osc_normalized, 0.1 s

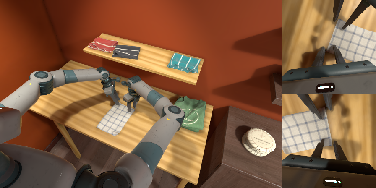R 706 -131 22, 1 9 -100, 82 -58 -4, 40. L 743 -17 25, 0 -30 -95, -97 -22 6, 35. Base. Camera -9 -333 983, 66 13 -74, 21 -98 2

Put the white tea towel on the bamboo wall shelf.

[-0.002, -0.001, -0.004, 0.000, 0.000, 0.000, 0.38, 0.000, 0.001, -0.005, 0.000, 0.000, 0.000, 0.45, 0.000, 0.000, 0.000]
